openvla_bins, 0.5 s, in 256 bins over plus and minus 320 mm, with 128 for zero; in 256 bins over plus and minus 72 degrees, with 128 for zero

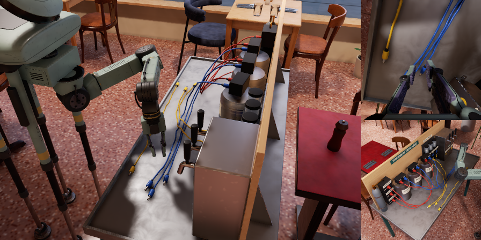R -84 118 1189, 12 88 46, 98 -18 9, 25. Base. Camera 922, 0 -79 -62

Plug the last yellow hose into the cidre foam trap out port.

90 135 127 128 160 154 52 128 128 128
